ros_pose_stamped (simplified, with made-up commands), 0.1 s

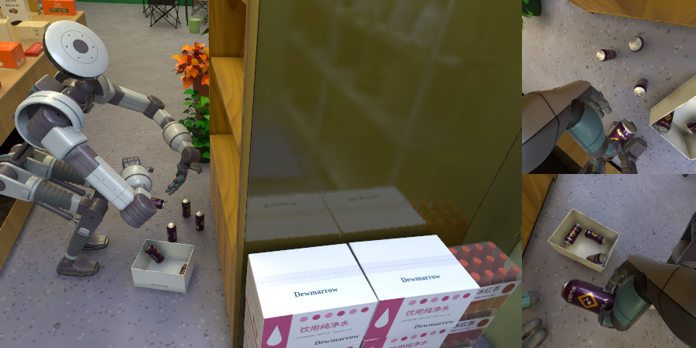R 372 96 351, 20 50 -84, -21 -82 -54, 48, tips 21 21 153, 29 89 154, 5 91 154. L 502 147 382, -65 -55 -53, 2 -70 71, 63, tips 22 -16 153, 30 -99 155, 6 -100 155. Base. Camera 804 -1531 1657, 11 82 -56, 99 -8 7
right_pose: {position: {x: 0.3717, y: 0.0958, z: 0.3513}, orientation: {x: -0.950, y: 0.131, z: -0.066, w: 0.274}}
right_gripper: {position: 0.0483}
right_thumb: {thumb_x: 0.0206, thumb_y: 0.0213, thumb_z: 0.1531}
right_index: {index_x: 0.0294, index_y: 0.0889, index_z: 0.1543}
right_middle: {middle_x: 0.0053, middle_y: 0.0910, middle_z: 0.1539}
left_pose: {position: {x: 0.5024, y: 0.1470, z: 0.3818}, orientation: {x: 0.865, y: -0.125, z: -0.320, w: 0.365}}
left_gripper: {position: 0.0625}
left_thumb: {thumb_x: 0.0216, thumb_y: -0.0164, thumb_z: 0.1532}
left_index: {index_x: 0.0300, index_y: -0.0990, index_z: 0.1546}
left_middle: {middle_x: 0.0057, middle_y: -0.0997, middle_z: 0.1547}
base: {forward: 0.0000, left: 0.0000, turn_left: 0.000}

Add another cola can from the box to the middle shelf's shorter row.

right_pose: {position: {x: 0.3717, y: 0.0956, z: 0.3523}, orientation: {x: -0.950, y: 0.130, z: -0.068, w: 0.275}}
right_gripper: {position: 0.0333}
right_thumb: {thumb_x: 0.0223, thumb_y: 0.0493, thumb_z: 0.1470}
right_index: {index_x: 0.0291, index_y: 0.0708, index_z: 0.1497}
right_middle: {middle_x: 0.0056, middle_y: 0.0815, middle_z: 0.1512}
left_pose: {position: {x: 0.4997, y: 0.1461, z: 0.3780}, orientation: {x: 0.863, y: -0.119, z: -0.323, w: 0.369}}
left_gripper: {position: 0.0666}
left_thumb: {thumb_x: 0.0216, thumb_y: -0.0134, thumb_z: 0.1532}
left_index: {index_x: 0.0300, index_y: -0.1030, index_z: 0.1546}
left_middle: {middle_x: 0.0057, middle_y: -0.1027, middle_z: 0.1547}
base: {forward: 0.0000, left: -0.0001, turn_left: 0.000}
